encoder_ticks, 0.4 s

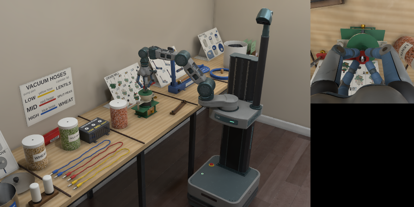R joints 49 23 35 60 1 85 -31, 306 -571 234, 0 1 -100, 74 -67 -1, 27, tips 0 -21 157, 23 0 157, 0 25 157, -24 0 157. Torso joints 579. Base. Camera 2140 955 1280, -70 -55 -45, -61 79 -1
2611,2311,2444,2733,2060,3019,1693,27,0,-21,157,23,0,157,0,25,157,-24,0,157,579,0,0,2048

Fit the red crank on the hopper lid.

2610,2311,2444,2738,2064,3014,1689,12,1,-8,151,10,0,151,3,6,148,-6,0,149,579,0,0,2048
